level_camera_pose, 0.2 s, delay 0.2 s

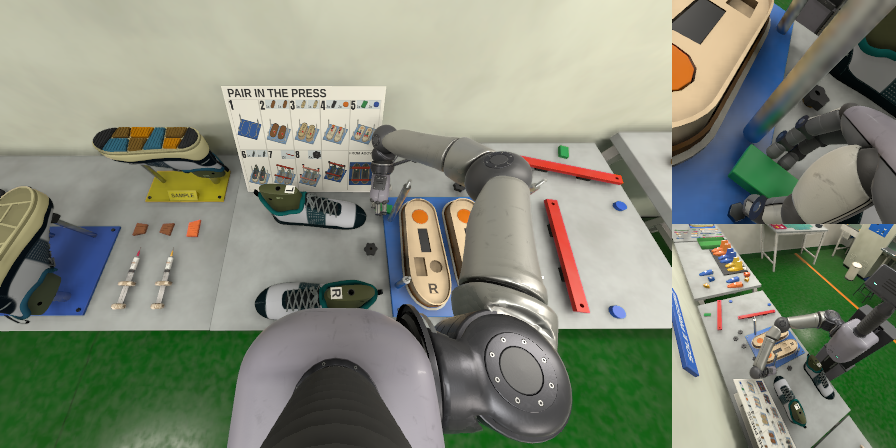R 148 612 332, 22 97 -7, -31 1 -95, 31, tips 13 16 104, 20 59 106, 5 60 105, -9 34 55. Base. Head 0 66. Camera 1442, 0 91 41, 100 0 0
R537653333522597493469501405031t500500500i500500500m500500500r500500500 B500500500 E500500

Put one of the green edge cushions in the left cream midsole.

R537654333522597493469500405010t500506499i500495499m500496499
